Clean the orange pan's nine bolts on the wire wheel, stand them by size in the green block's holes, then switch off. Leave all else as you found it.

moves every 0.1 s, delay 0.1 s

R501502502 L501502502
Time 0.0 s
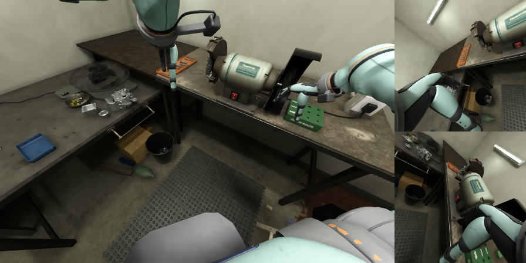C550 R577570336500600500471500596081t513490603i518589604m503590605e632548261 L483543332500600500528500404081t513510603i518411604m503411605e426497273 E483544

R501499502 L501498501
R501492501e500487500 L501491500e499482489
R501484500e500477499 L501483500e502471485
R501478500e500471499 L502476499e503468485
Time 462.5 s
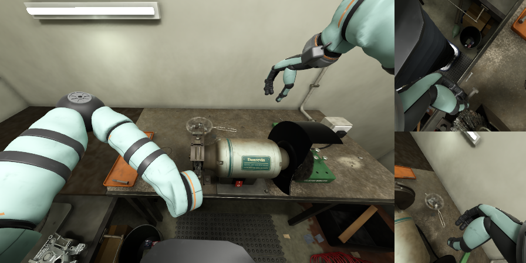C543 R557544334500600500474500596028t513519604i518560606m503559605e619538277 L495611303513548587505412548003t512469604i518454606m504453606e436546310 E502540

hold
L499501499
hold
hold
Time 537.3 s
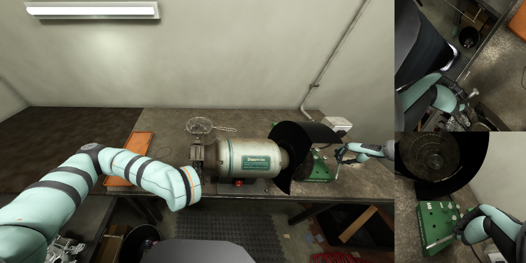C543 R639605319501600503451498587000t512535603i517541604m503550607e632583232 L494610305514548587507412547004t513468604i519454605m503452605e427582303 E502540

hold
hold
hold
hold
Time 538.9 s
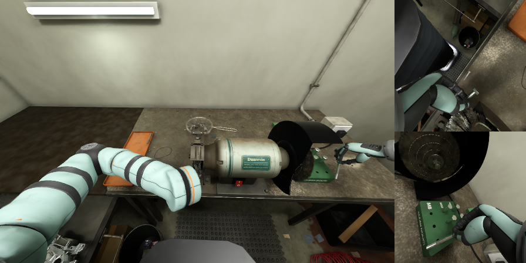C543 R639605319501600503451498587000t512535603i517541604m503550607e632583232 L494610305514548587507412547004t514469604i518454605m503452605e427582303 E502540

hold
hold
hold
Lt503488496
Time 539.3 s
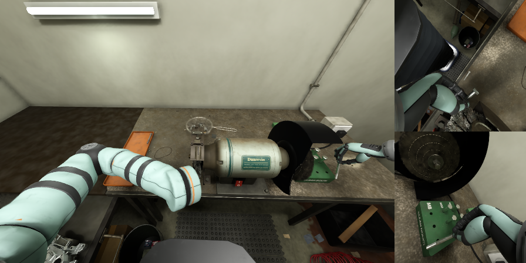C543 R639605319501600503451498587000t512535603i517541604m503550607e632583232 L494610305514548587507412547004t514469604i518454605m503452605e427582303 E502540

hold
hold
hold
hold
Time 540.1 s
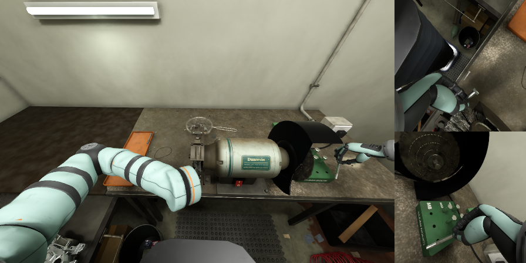C543 R639605319501600503451498587000t512535603i517541604m503550607e632583232 L494610305514548587507412547004t513469604i518454605m503452605e427582303 E502540

hold
hold
hold
hold
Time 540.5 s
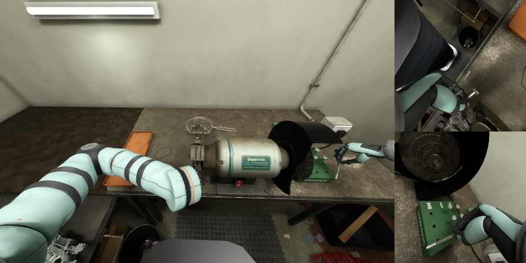C543 R639605319501600503451498587000t512535603i517541604m503550607e632583232 L494610305514548587507412547004t513469604i518454605m503452605e427582303 E502540

hold
hold
hold
Lt502489496
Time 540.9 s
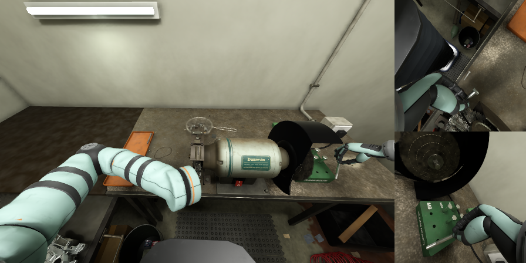C543 R639605319501600503451498587000t512535603i517541604m503550607e632583232 L494610305514548587507412547004t513469604i518454605m503452605e427582303 E502540

hold
hold
hold
hold
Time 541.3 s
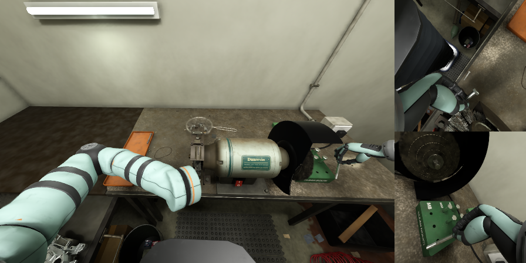C543 R639605319501600503451498587000t512535603i517541604m503550607e632583232 L494610305514548587507412547004t513469604i518454605m503452605e427582303 E502540

hold
hold
hold
hold
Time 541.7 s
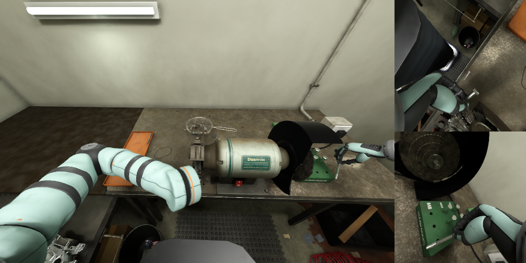C543 R639605319501600503451498587000t512535603i517541604m503550607e632583232 L494610305514548587507412547004t513469604i518454605m503452605e427582303 E502540

hold
hold
hold
hold
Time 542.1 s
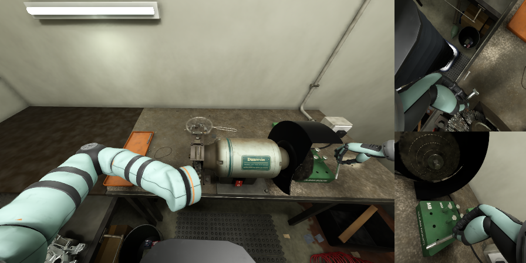C543 R639605319501600503451498587000t512535603i517541604m503550607e632583232 L494610305514548587507412547004t513469604i518454605m503452605e427582303 E502540

hold
hold
hold
hold
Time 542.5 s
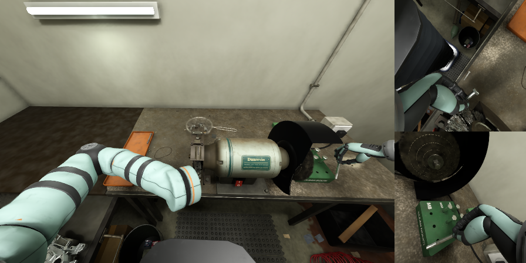C543 R639605319501600503451498587000t512535603i517541604m503550607e632583232 L494610305514548587507412547004t513469604i518454605m503452605e427582303 E502540

hold
hold
hold
hold
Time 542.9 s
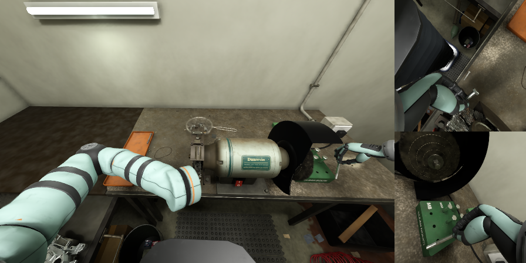C543 R639605319501600503451498587000t512535603i517541604m503550607e632583232 L494610305514548587507412547004t513469604i518454605m503452605e427582303 E502540

hold
hold
hold
hold
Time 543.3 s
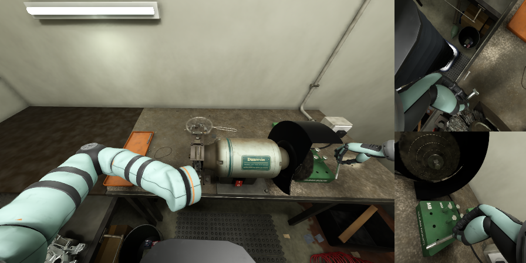C543 R639605319501600503451498587000t512535603i517541604m503550607e632583232 L494610305514548587507412547004t513469604i518454605m503452605e427582303 E502540

hold
Lt503488496i500508497
hold
L499502499
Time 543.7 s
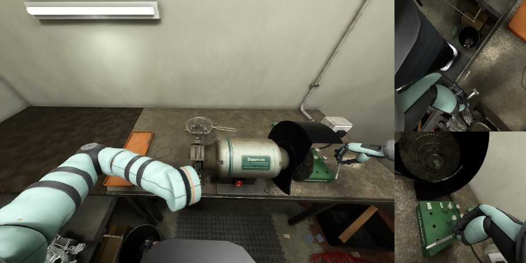C543 R639605319501600503451498587000t512535603i517541604m503550607e632583232 L494610305514548587507412547004t513469604i518454605m503452605e427582303 E502540

hold
L500502499
L499503497
L497504496499500500500
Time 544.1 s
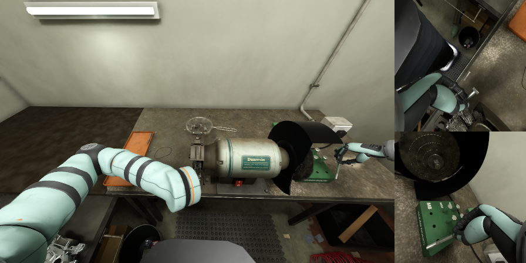C543 R639605319501600503451498587000t512535603i517541604m503550607e632583232 L494610305514548587507412547003t514469604i519454605m503452605e427582303 E502540

L491504496495500500500
L485503496491499501500m500504498
L480502498488497500500
L478501501485495499500
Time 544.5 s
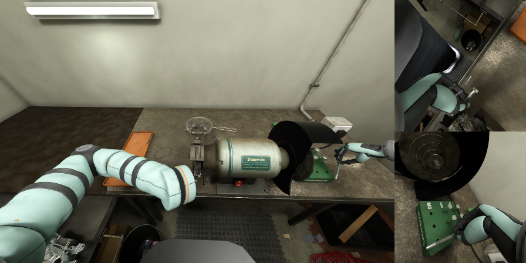C543 R639606319500600503451498587000t512535603i517541604m503550607e632583232 L491611303513554583507416553003t514469604i519454605m503453604e423582302 E502540

L481500504484490497500e477491495
L485499507485485496500e482491496
L488499508485482495500
L490499509486481494500
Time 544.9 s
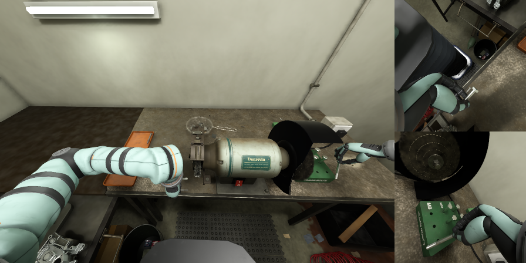C543 R639605319500600503451498587000t512535603i517541604m503550607e632583232 L482611304505572570495430572003t514469604i519454605m503453604e412581299 E502540

L490499509486480493500
L490499510486480493500
L490499510486480494500
L490500509486480494500t500487496m501503499e488495494
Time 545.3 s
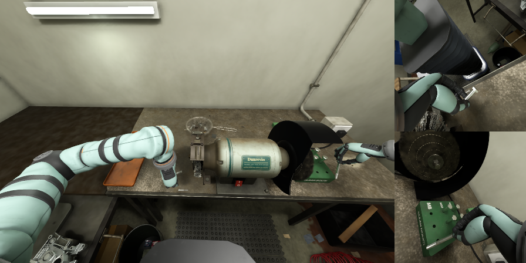C543 R639605319500600503451498587000t512535603i517541604m503550607e632583232 L478610308494585552465450579003t514469604i519454605m503453604e406580295 E502540

L490499510486480493500e488497493
L489499510486480493500
L489500510486480494500
L489500510486480494500
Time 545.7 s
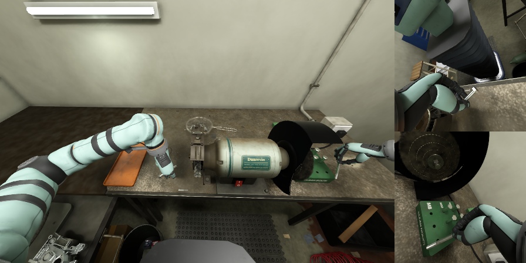C543 R639605319500600503451498587000t512535603i517541604m503550607e632583232 L473610312491595529438472573003t513469605i519454605m504453605e400581292 E502540

L489499510486480493500
L490500508487481494500
L493501505492488496500
hold
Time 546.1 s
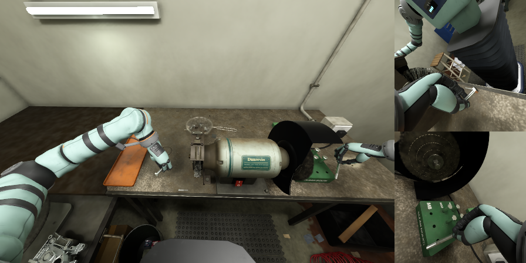C543 R639605319500600503451498587000t512535603i517541604m503550607e632583232 L469610316495600505416493554003t513469605i519454605m504453605e395581288 E502540

hold
hold
hold
hold
